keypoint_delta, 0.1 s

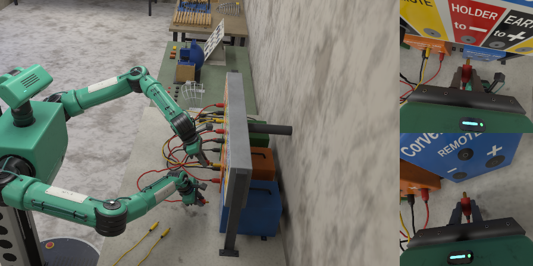R 86 1223 1213, 52 82 25, -6 33 -94, 21. L 89 1028 1249, 50 87 -3, -6 0 -100, 22. Base. Camera 1287, 4 58 82, 100 -7 0

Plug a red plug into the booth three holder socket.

R517507505498507484501493525 L515500504502500523499500480 B500500500
